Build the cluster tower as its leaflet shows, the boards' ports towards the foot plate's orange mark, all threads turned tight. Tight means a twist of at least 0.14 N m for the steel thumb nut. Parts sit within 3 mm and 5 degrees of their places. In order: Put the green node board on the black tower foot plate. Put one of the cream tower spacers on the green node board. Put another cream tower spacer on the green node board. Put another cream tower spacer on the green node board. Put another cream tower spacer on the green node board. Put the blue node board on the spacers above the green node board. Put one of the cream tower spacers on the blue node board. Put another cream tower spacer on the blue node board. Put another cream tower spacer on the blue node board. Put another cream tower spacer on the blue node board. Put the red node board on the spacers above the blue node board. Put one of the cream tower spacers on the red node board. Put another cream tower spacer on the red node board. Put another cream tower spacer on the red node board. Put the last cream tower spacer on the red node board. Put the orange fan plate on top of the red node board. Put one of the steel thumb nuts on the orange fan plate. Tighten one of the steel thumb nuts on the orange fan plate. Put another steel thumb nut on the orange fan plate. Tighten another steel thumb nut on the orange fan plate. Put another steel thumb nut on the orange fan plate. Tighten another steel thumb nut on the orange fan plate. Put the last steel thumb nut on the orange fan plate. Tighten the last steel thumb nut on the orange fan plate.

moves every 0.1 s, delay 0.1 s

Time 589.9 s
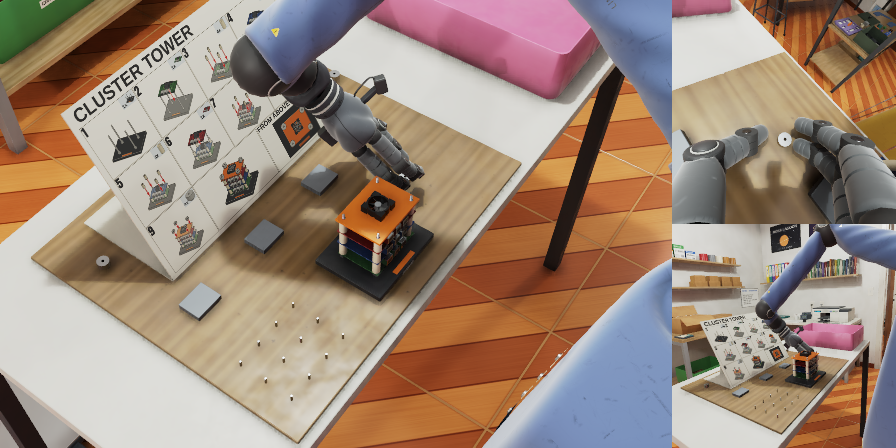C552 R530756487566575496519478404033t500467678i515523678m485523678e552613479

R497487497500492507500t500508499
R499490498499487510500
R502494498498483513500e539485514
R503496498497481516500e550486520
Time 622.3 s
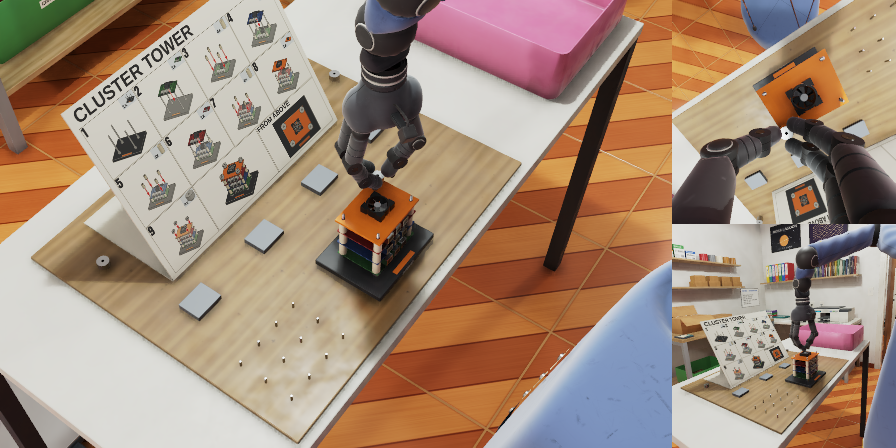C552 R519733463501600501401501483004t500485676i515513678m485512678e613613502

R500497498500524500500i500499500e503503502
R500495499500500500500
R500494499500477500500t500503500m500498500
R500495499500462500500t500501500m500501500e502495497
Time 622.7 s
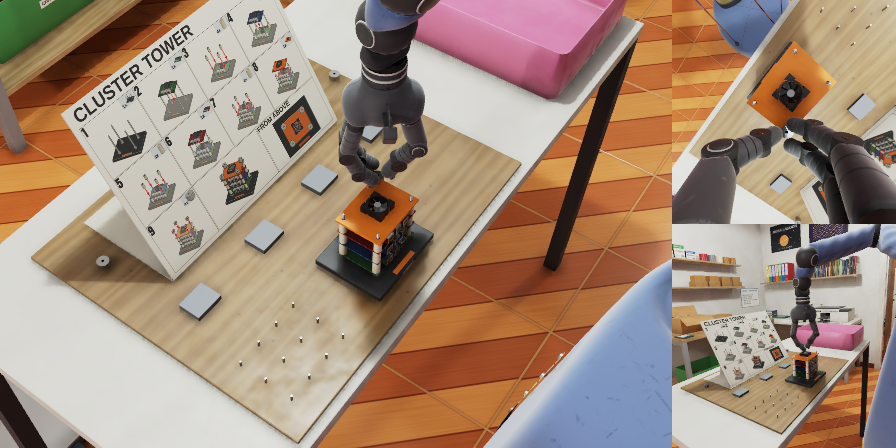C552 R520732463501600500401501487001t500487676i515512678m485510677e614612501

R499497500500455500500t500499501i500501501m500502501e501493496
R499498499500452500500i500501500m500503501
R499499499500452500500e500495498
R499499499500452500500t500499500
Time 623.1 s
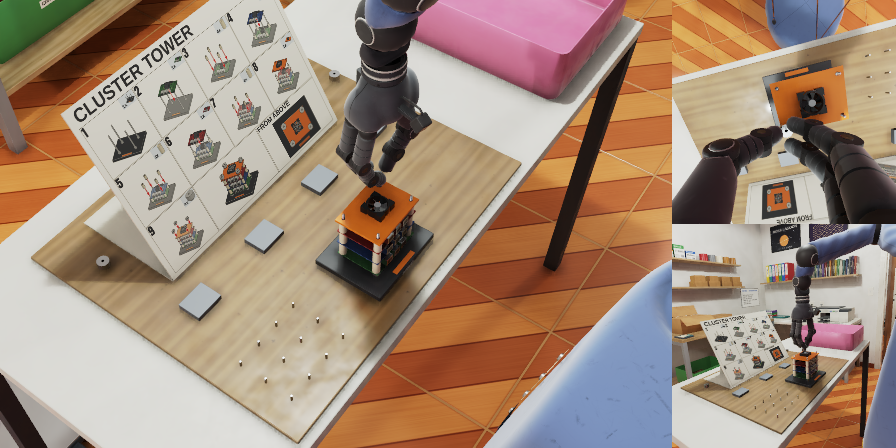C552 R519731463501600501432501427003t500487677i515513678m485512678e614609500

R498499499501452500500
R499499499501453501500e502496497
R499499499500453501500
R499498499500453500500e502495497
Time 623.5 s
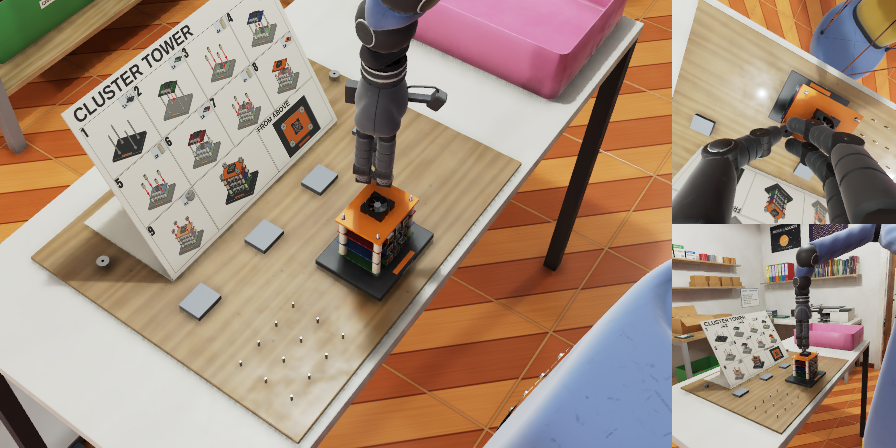C552 R519731463500600501496501400004t500486677i515513678m485512678e614607498

R498499499500452500500
R498499498501452500500e501495497
R499499498501453500500
R499498498500452501500e502495497
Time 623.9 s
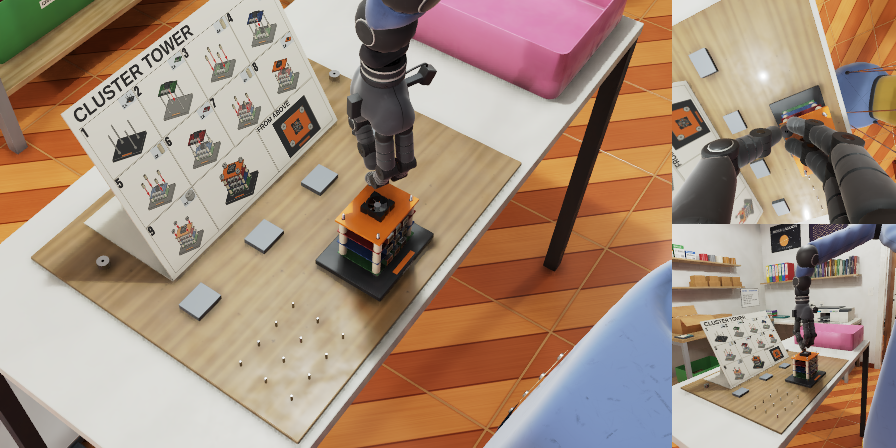C552 R518731463500600502562501421004t500486677i515513678m485512678e613604497

R498498498500452501500
R499499498500453500500
R500500497500453500500e501497497
R500499497500452500500
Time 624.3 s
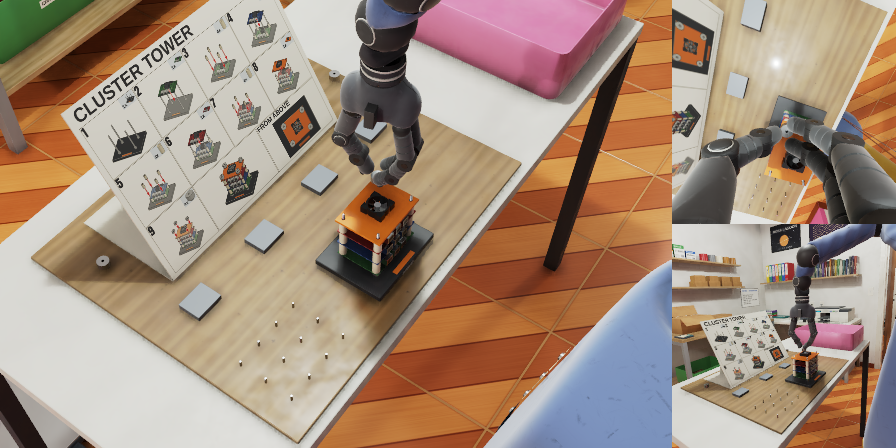C552 R518732463499600500598501481004t500486677i515513678m485512678e613602495

R500498497500452501500e502495496
R500498497500453501500
R500499497500453500500
R500499498501452500500e499495497
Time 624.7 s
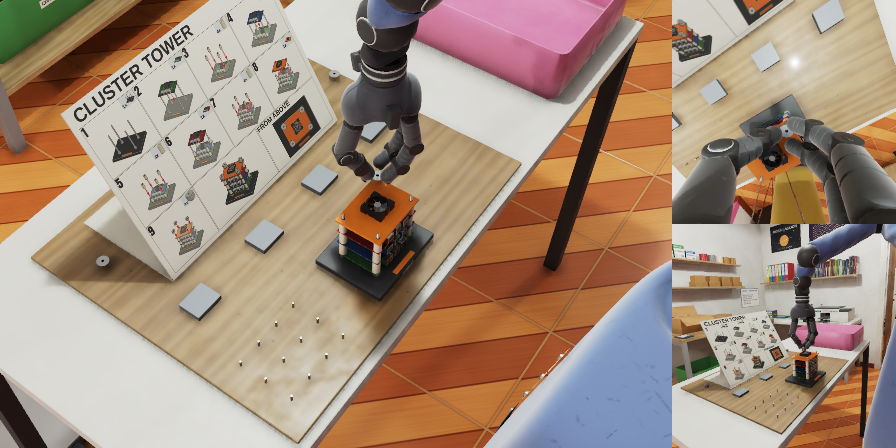C552 R518731462499600499587501550004t500486677i515513678m485512678e613599493

R500499498500452501500
R501498498500452501500e501493495
R501498498500453500500
R501498498501453500500
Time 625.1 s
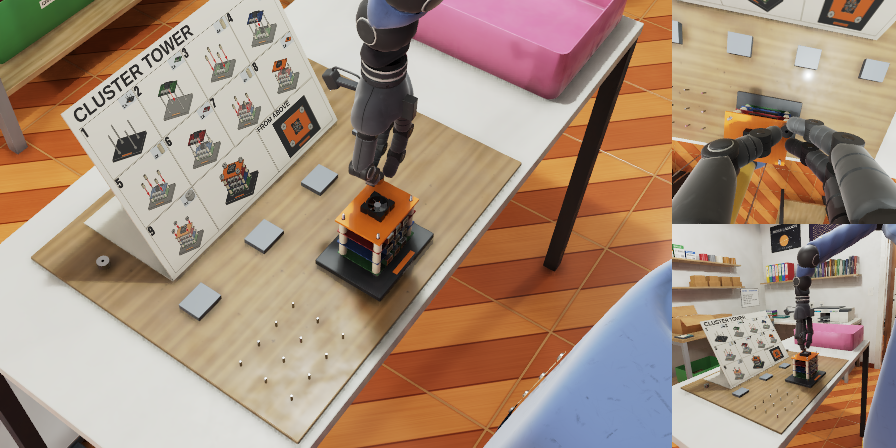C552 R518731462499600499533502594004t500486677i515513678m485512678e613595491

R501500498500453500500e499495496
R501501499500452500500
R501502499500460500500
R501504499500477500500
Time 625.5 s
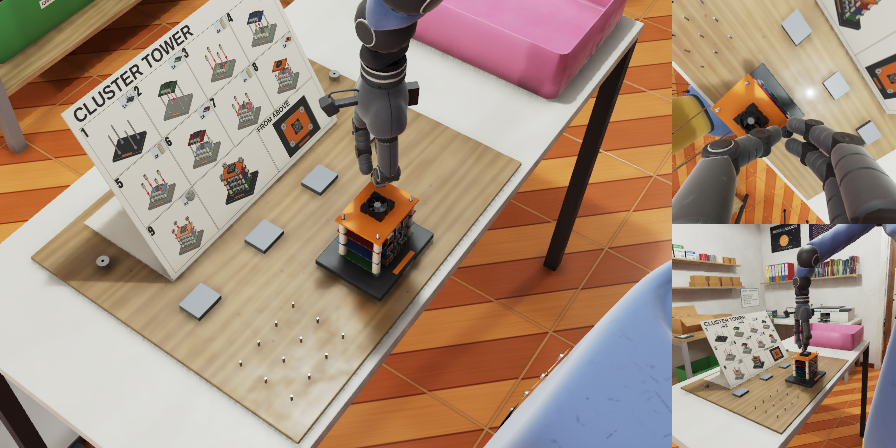C552 R519732462501600499468502595004t500486677i515513678m485512678e611593489

R500504499500491500500
Re499500500
hold
R500501498500500500500
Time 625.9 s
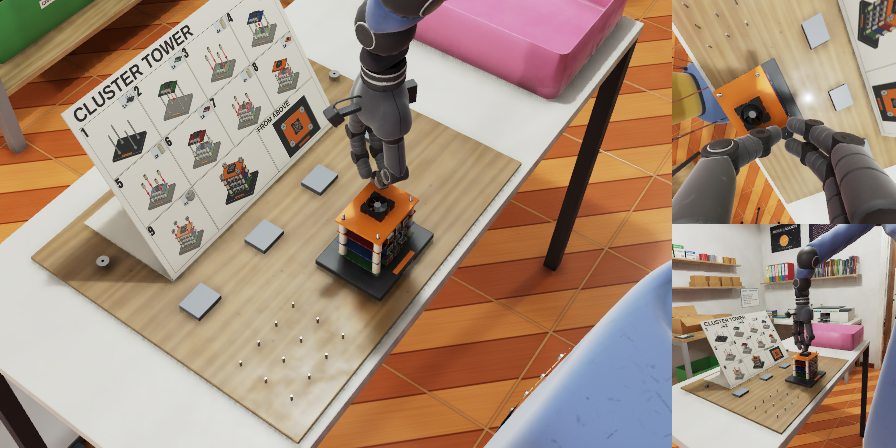C552 R519733462501600499460502592004t500486677i515513678m485512678e611593488

hold
hold
R499501499500512500500i500499501
R499501499500525500500
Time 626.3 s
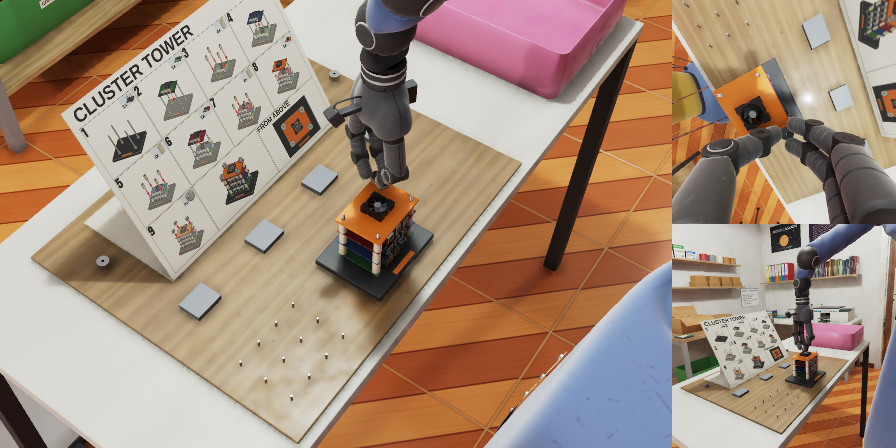C552 R519733462501600498465502594004t500486677i515513678m485512678e611593489

R499501498500536500500e502508506
R499501498500544500500
R499501498500548499500i500501500
R499501499500549499500t500501500e502511508
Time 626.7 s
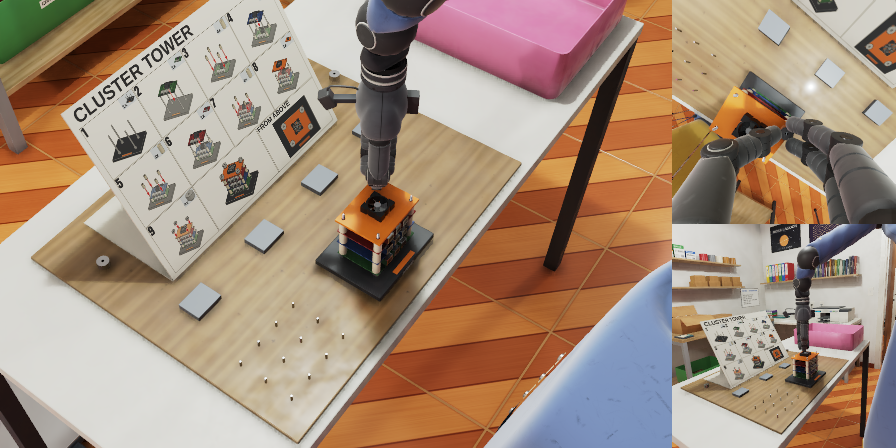C552 R518733462500600498524502597005t500485677i515512678m485513678e612596491

R499501499500549500500
R499501499500549500500e503510507
R499501499500549500500i500501501
R499501499500549499500e501509507
